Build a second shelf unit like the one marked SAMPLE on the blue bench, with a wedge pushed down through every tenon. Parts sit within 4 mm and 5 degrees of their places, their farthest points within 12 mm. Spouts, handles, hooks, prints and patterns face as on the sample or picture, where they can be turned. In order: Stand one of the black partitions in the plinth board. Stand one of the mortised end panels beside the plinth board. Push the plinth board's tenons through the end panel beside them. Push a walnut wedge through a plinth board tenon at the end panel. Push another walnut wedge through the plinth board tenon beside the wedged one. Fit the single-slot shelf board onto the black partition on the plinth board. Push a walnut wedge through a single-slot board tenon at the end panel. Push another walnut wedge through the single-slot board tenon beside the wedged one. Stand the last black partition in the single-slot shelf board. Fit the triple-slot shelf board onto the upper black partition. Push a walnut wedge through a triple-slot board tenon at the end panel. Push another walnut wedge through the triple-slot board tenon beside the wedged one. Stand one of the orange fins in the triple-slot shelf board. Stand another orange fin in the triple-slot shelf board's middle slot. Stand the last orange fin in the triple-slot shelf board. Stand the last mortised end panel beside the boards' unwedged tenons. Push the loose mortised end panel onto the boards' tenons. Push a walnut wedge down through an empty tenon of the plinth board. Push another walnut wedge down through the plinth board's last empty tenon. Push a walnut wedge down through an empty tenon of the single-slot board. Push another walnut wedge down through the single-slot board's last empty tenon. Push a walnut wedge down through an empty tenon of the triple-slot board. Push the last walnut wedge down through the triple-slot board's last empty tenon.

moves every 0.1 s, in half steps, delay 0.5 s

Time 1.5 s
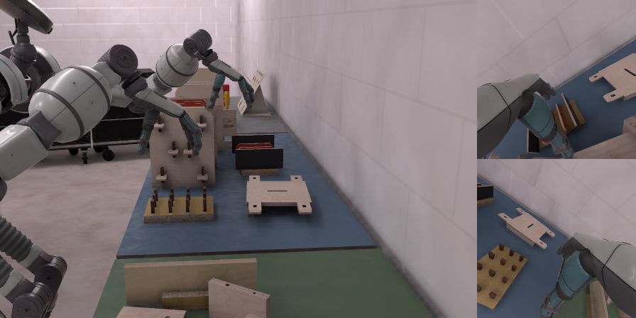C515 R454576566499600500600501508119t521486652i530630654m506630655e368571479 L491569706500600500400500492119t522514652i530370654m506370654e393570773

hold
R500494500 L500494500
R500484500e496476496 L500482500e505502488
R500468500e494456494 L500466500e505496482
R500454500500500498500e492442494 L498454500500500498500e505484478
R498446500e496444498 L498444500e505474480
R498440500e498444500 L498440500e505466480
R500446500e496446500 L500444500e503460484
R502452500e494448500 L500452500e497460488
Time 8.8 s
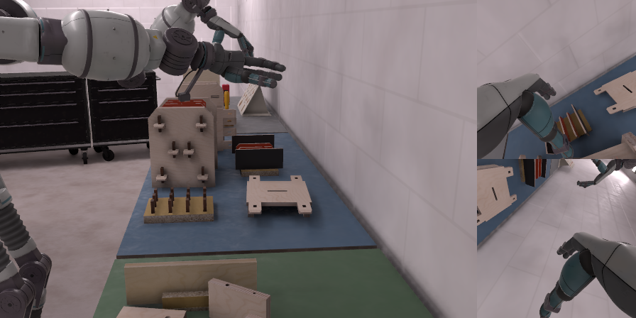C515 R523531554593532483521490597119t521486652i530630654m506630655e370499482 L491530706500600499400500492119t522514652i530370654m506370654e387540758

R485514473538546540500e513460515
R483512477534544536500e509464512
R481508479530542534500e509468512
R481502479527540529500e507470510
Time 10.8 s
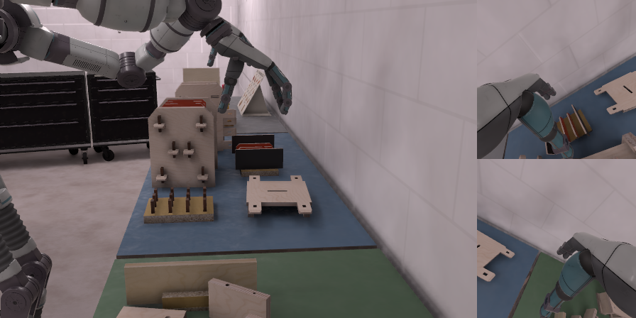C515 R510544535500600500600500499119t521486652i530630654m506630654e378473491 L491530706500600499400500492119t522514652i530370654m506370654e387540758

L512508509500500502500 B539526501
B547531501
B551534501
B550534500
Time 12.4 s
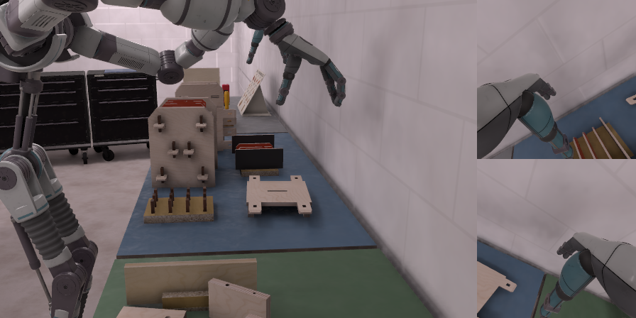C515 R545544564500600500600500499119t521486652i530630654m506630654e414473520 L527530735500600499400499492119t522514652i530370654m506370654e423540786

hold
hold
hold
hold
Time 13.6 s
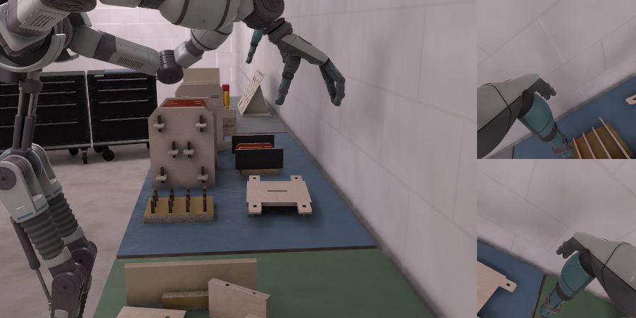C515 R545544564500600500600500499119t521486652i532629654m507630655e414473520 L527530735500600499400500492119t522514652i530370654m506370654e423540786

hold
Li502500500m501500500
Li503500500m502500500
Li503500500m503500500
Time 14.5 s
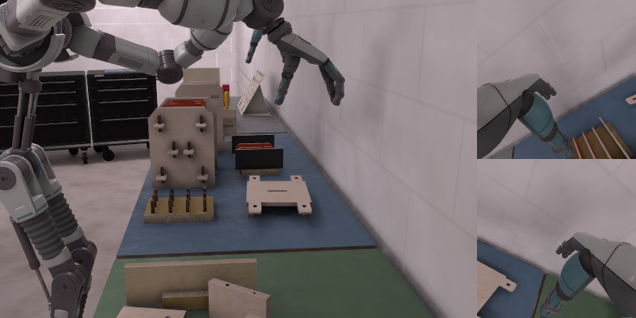C515 R545544564500600500600500499119t521486652i533629654m509630654e414473520 L526530735500600499400500492119t522514652i532371654m507370654e423540786

R489520550498484498500t500504501i500492501m500495500 L498510546500496500500
R484532581496474498500t500507501i500490501m500492500e514506509 L496518576500492500500
R481536599496468496500t500510501i500490500m500490500e517504513 L495520596500490500500
R478540611496464498500t500511501i501490500m500489500e525506519 L494522608500490500500
R478540611498464496500t500511500i501490500m500489500e527508521 L494520608500490500500
R478540611498464496500t500510500i500490500m500489500e529508524 L495522604500490500500
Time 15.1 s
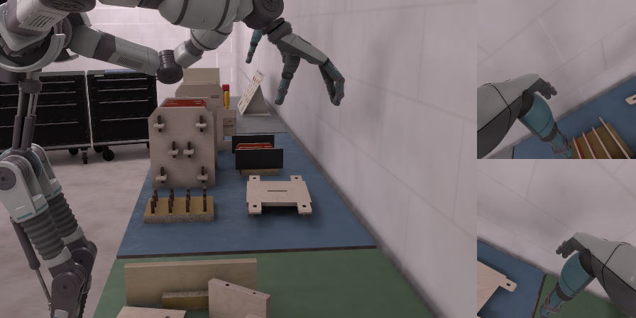C515 R545544565500600500600500501119t521487652i533628654m509630654e414473520 L527530736500600500400500491119t522514652i533371654m509370654e422540787

R476542609498464498500t500511500i500490500m500489500e533508528 L495522602500490500500
R476540609496464498500t500511500i500489500m500489500e535510530 L495524602500490500500
R478536609496464498500t500510500i500489500m500489500e536510534 L495520606500490500500
R476534611498464496500t500509500i500489500m500489500e540512538 L495520606500490500500
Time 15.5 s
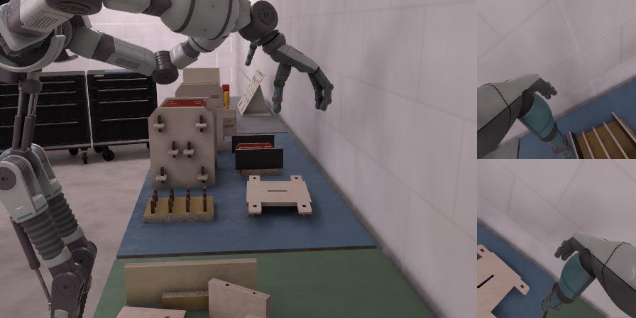C515 R541551584503600497598498521098t522498653i533614655m509619654e417474522 L526534754500600500401500485119t522514652i533371654m509370654e415541794

R476534613498464496500t500509500i500489500m500489500e542512542 L495522600500490500500
R476536611498464496500t500509500i500489500m500489500e542514544 L496520588500490498500
R478532611498464498500t500510500i500489500m500489500e543512550 L496514570502492498500
R478532609498464498500t500510500i500494500m500489500e543516552 L497508550
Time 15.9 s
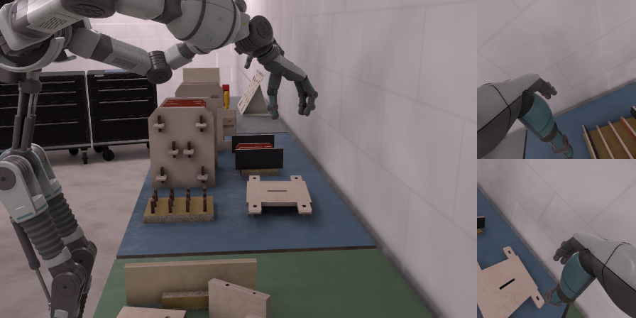C515 R537559606506600496589497545071t522511654i534601655m509605654e424476528 L525538774499600499402499479119t522514652i533371654m509370654e407542802

R478536609498462498500t500511500i500495500m500495500e545522556 L498508530502496500500
R478538609496464496500t500509500m500495500e543526556 L499504516500498500500
R478540609496464496500t500506499i499494499m500496499e543528560
R477544607498464496500t500500499i500499500m500499500e543534562 L500500500
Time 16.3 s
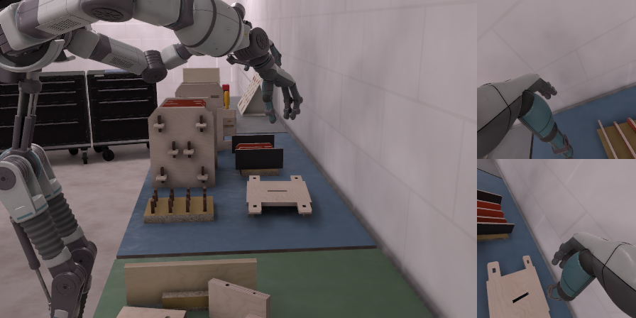C515 R533566629510599495575496566046t522522654i534587655m509590655e432478536 L524542795499600499404499472119t522514652i533371654m509370654e400541808

R477546605498464496500t500501500i500500499m501500500e541540566
R479548603498466496500i500502500m501500500e539546568
R479548605498466498500m500499500e536550572
R479556601496466498500e534556574
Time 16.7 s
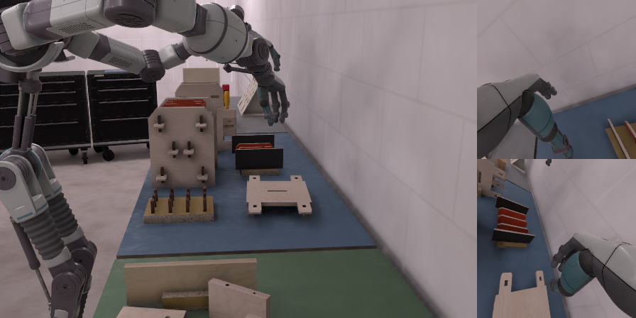C515 R529573651513599496555496583025t522535654i534579655m509581655e441482548 L524544802500600499405499469119t522514652i533371654m509370654e398541810

R479558601496468496500e530560576
R481558601498468496500e526562577
R479558597498468496500e522562579
R482556583498472498500e516560573
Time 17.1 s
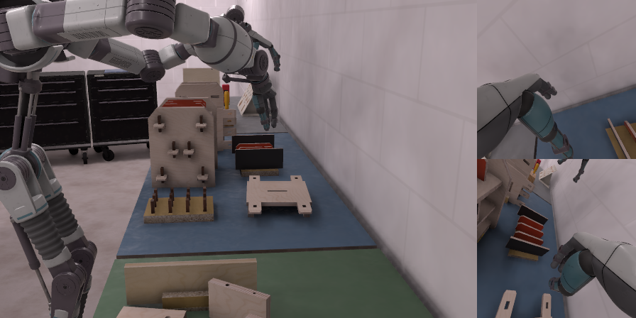C515 R524582673516599497533497595021t522537653i533578654m509579654e450489561 L524544802500600499405500469119t522514652i533371654m509370654e398540810

R486548569498478498500e511550563
R492538542500486498500e504538540 L500498500
R495530522500492498500
R500514504
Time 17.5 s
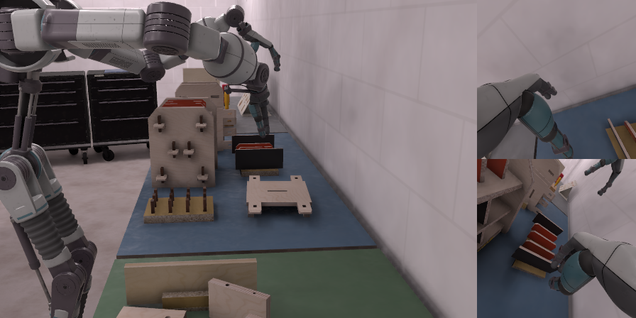C515 R521593693519598499510499600021t522537653i533579655m509578654e457501577 L524544802500600499405499469119t522514652i533371654m509370654e398541810

R498506500
hold
hold
hold
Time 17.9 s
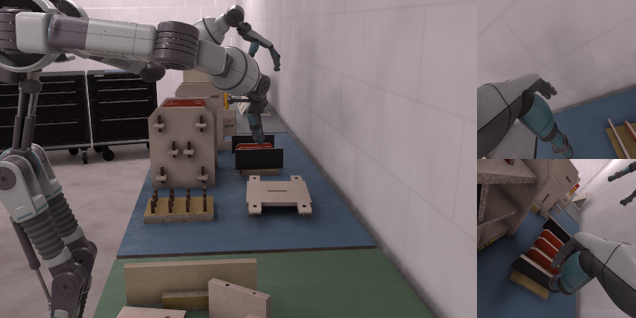C515 R518604708520598501493501600020t522537653i533579655m509578654e459511590 L524544802500600499405499469119t522514652i533371654m509370654e398541810

hold
hold
hold
hold
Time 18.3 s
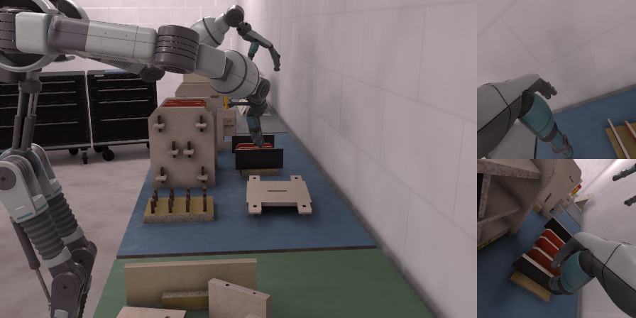C515 R517606708520598501492501600020t522537653i533579655m509578654e459513591 L524544802500600499405499469119t522514652i533371654m509370654e398541810

R502516504
R504532506
R502544504
R504542502
R502534500
R498524500e500510504
Re500500502
hold
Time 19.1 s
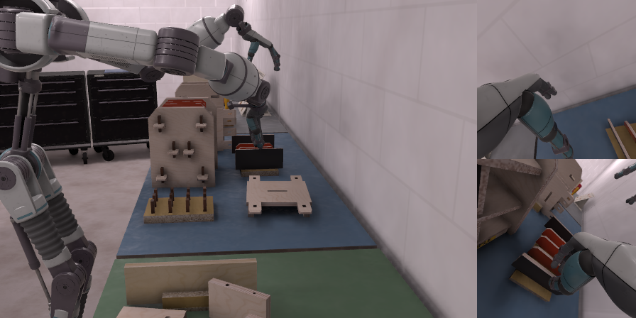C515 R518609709520598501492501600020t522537653i533579655m509578654e459515592 L524544802500600499405499469119t522514652i533371654m509370654e398541810

R500500500
Rt499502500i500499500m500499500
Rt499505500i500495500m500495500
Rt500505500
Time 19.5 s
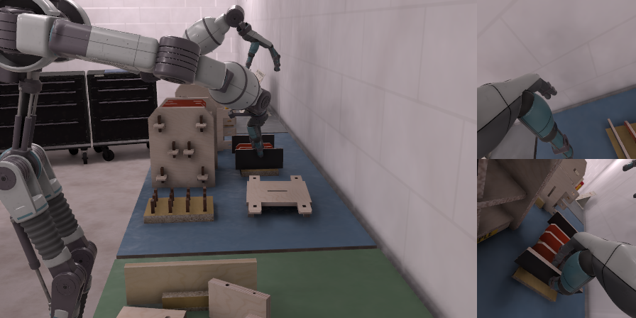C515 R518616709520598501492500600020t522537653i533579655m509578654e459520593 L524544802500600499405499469119t522514652i533371654m509370654e398541810

Rt500505500i500495500m500495500
Rt500505500i500495500m500495500
Rt500505500i500495500m500495500
Rt500500499i500495500m500499500
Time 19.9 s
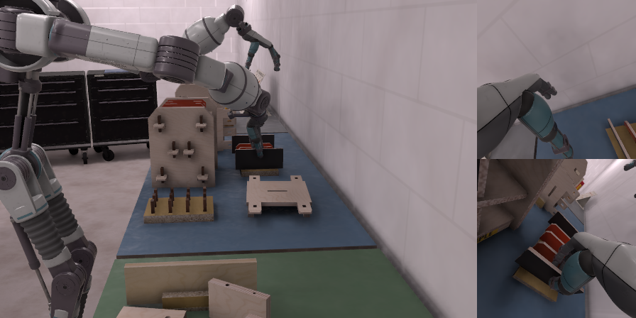C515 R518616709520598501492500600020t522538653i533578655m509578654e459520594 L524544802500600499405499469119t522514652i533371654m509370654e398541810

Rt500504499i500499499m500499499
Rt501509497i499498498m500497498
Rt501514496i499496498m500495498
hold
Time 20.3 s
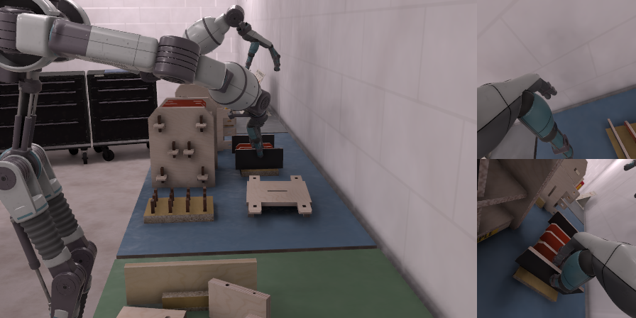C515 R518616709520598501492500600008t521544654i533572655m509572655e459520594 L524544802500600499405499469119t522514652i533371654m509370654e398541810

Ri499494498m499494497
hold
hold
R500478500
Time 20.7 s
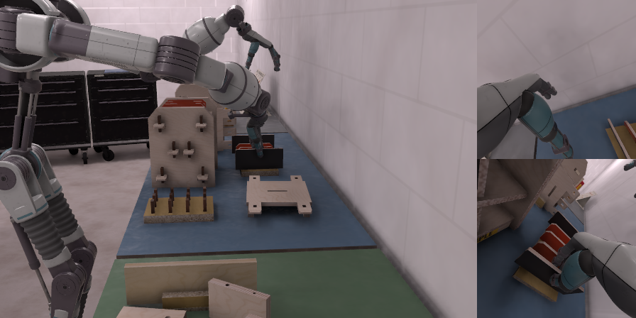C515 R518616709520598501492500600006t521544653i534571654m509571654e459520594 L524544802500600499405499469119t522514652i533371654m509370654e398541810

R500456498
R505442482496502498500e505450480
R508448458492504498500e503442472
R514456429488504497500e498442456
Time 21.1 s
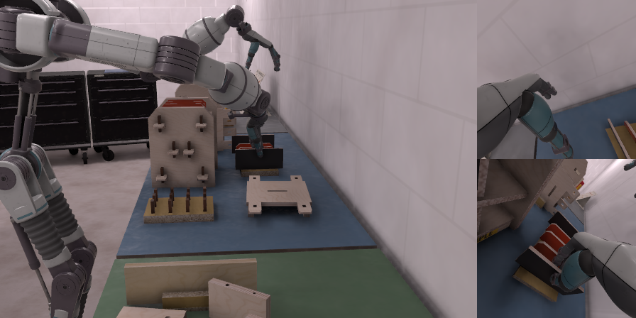C515 R518616709520598501492500600005t521545653i533570654m509570654e459520594 L524544802500600499405499469119t522514652i533371654m509370654e398541810

R517460407488504497500e491450441
R515466395488504497500e485456433
R515468393490504499500e481462431
R513470393490504499500e479468433
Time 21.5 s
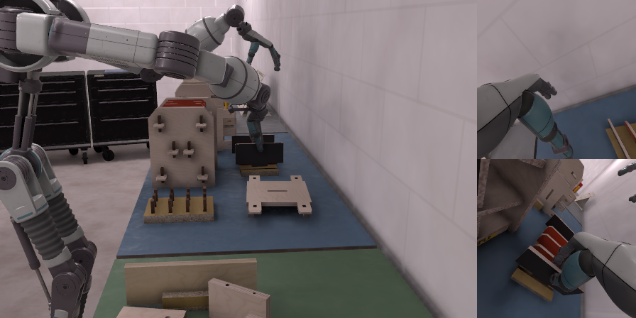C515 R518609708521598500493501600005t521545653i533570654m509570654e459515592 L524544802500600499405499469119t522514652i533371654m509370654e398540810

R513472395490504499500e477472433
R515474395490504497500e475474433
R515478393490502497500e475478435
R516486391492502500500e473482439
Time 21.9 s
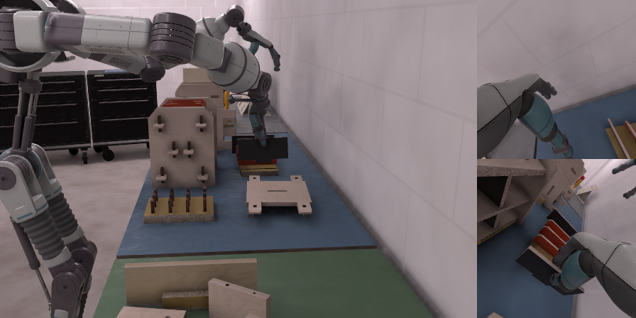C515 R521601691523597492496509599005t521545653i533570654m509570654e457504580 L524544802500600499405499469119t522514652i533371654m509370654e398541810

R516490391492504500500
R516498389490504497500
R513506393488504497500e472494451
R513514401490504499500e476496459
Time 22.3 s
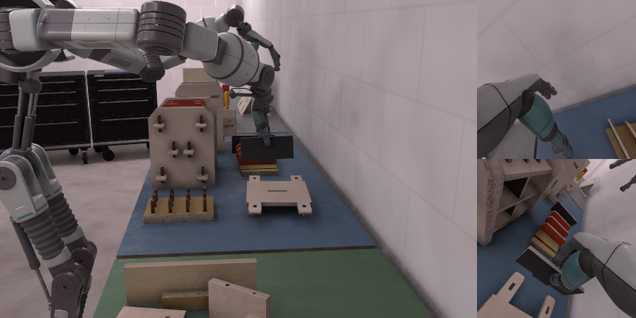C515 R524595669524596485499516599005t521545653i533570654m509570654e453498566 L524544802500600499405499469119t522514652i533371654m509370654e398541810

R514518415492504498500e480498469
R509532440492502500500
R506542466
R503542490498500500500
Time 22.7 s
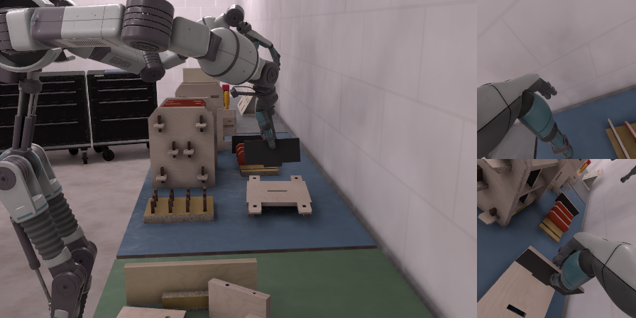C515 R527593646525595479501521598005t521545653i533570654m509570654e447496554 L524544802500600499405500469119t522514652i533371654m509370654e398541810

R500532498
R502512502
hold
hold
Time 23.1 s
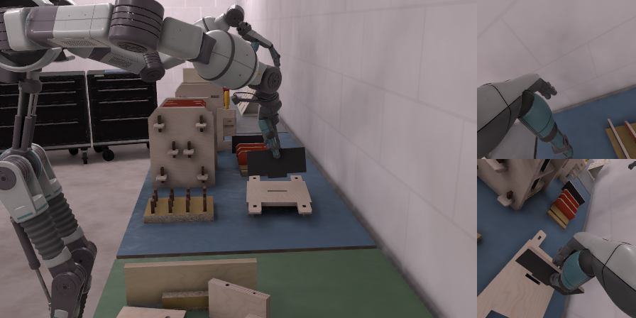C515 R529598627526593473503527596005t521545653i533570654m509570654e442498547 L524543802500600499405500469119t522514652i533371654m509370654e398540810

hold
hold
R500510502
R500518504500498502500
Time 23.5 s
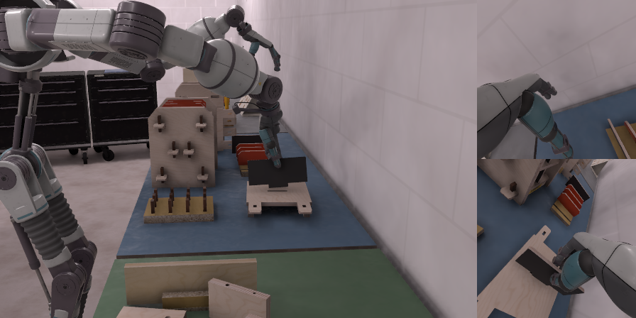C515 R530604627526593473503527596005t521545653i533571654m509570654e443500547 L524544802500600499405499469119t522514652i533371654m509370654e398540810

R500518506
R502508508
R500504508
R498502504504500500500
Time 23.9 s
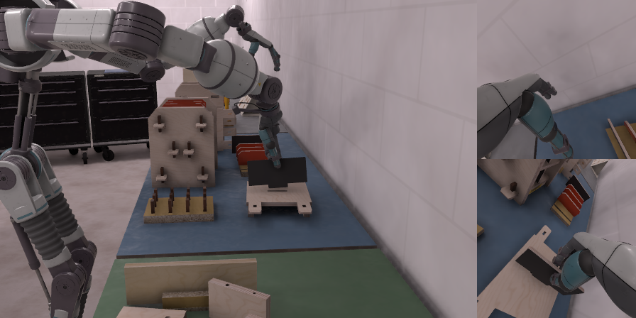C515 R529604627526593473503527596005t521545653i533571654m509570654e443500547 L524544802500600499405499469119t522514652i533371654m509370654e398540810

R496502494512498501500
R497500482522498501500e474524461
R497500476528498499500
R497498474528498499500
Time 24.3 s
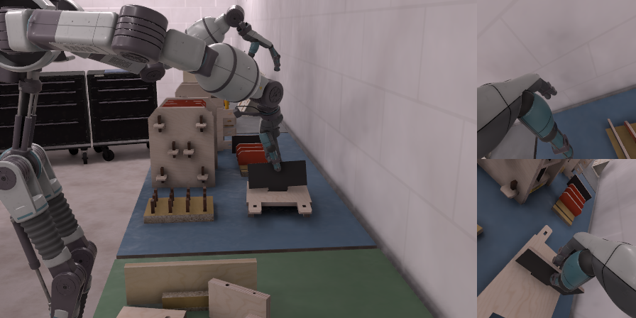C515 R530607628525593473502527596005t521545653i533571654m509570654e444502549 L524544802500600499405499469119t522514652i533371654m509370654e398540810

R497498478522500499500
R501500486516500501500
R502502494510500503500
R504502496506500504500
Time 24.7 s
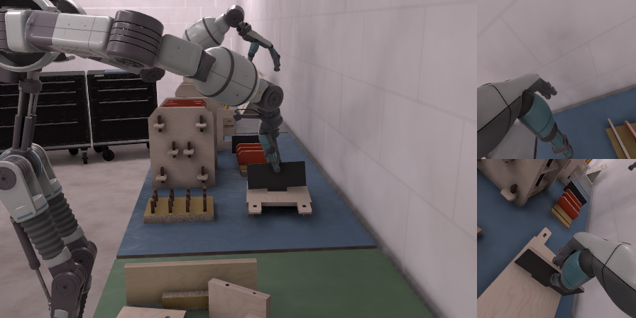C515 R529607627525595482501518598004t521545653i533570654m509571654e441505545 L524544802500600499405499469119t522514652i533371654m509370654e398540810

R506502496504500506500
R506502496504500506500
R506502496504500506500
R504502496
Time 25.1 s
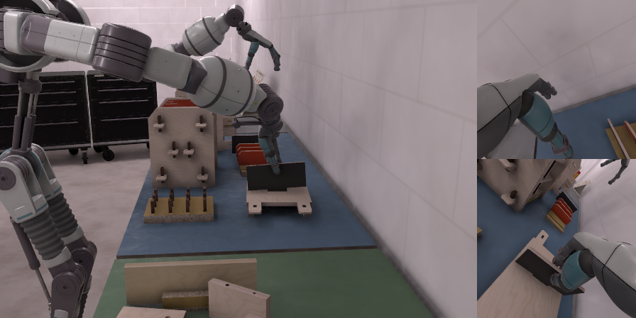C515 R529607624525597496501504600004t521545653i533570654m509570654e435512538 L524544802500600499405500469119t522514652i533371654m509370654e398541810

hold
hold
hold
hold
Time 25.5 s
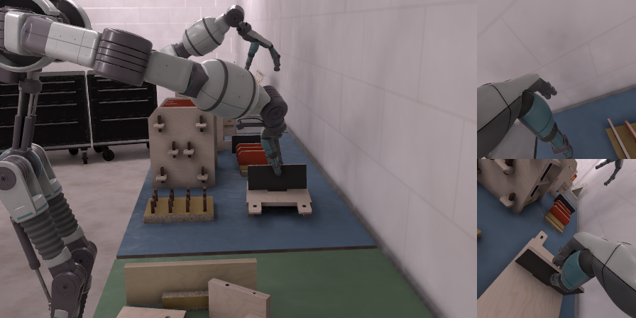C515 R530608623521598499501501600004t521545653i533570654m509571654e435514538 L524544802500600499405499469119t522514652i533371654m509370654e398541810

R500506500t502517494i499492497m500492497
R500512500t502520493i498490497m499491496
Rt502520493
R500502498
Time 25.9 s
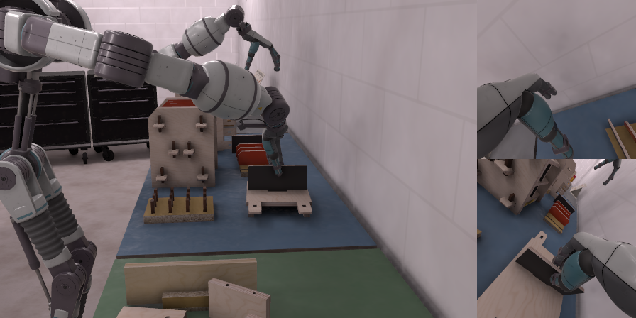C515 R530608623520598500501500600004t521545653i533570654m509570654e435515539 L524544802500600499405499469119t522514652i533371654m509370654e398541810

R497504484500506500500
R496504468500512500500e485488477
R494502454500516500500
R493504448500516500500
R493504446500516500500
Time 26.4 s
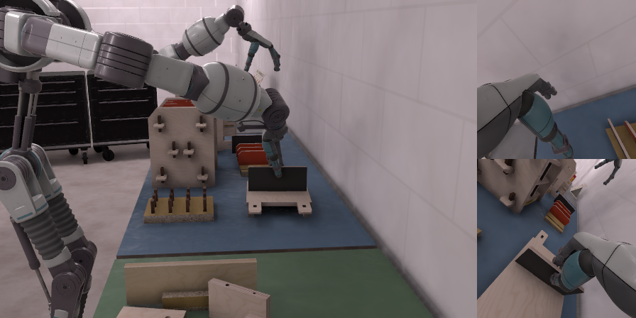C515 R530609623520598500501500600004t521546653i533570655m509570654e436516539 L524544802500600499405499469119t522514652i533371654m509370654e398541810

R493504448498516500500
R493504446498518500500
R493502448498518500500e475484473
R495502448500518500500e475484473
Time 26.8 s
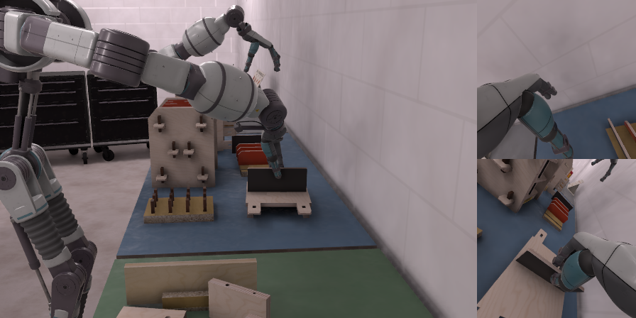C515 R529609618520598499507500600004t521546653i533570655m508571654e433515536 L524544803500600499405499469119t522514652i533371654m509370654e398541810

R495502446500518500500e477484475
R493504448500518500500
R493502448498516500500
R493502448498516502500
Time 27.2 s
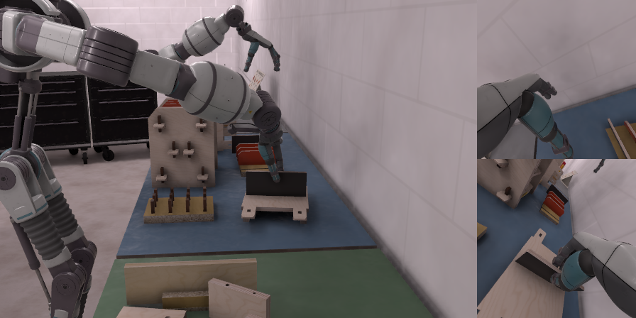C515 R528609609520598497518500598004t520546653i533570655m508571654e428513530 L524544802500600499405499469119t522514652i533371654m509370654e398541810

R495502448498516502500
R496502458
R497502472500500500500
R497504484500494500500
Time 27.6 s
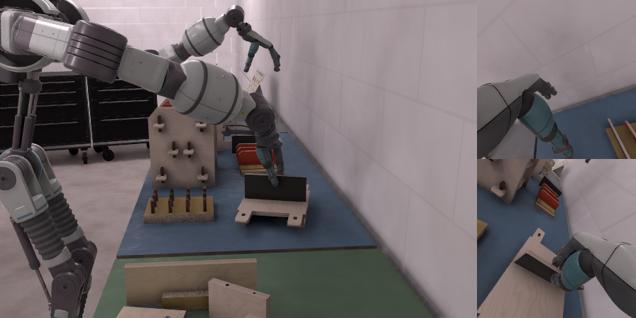C515 R527609599520598495530499595004t520546653i533569654m508571654e423510524 L524544802500600499405499469119t522514652i533371654m509370654e398541810

R499502490498492500500
R500502494498494500500
hold
R500502498
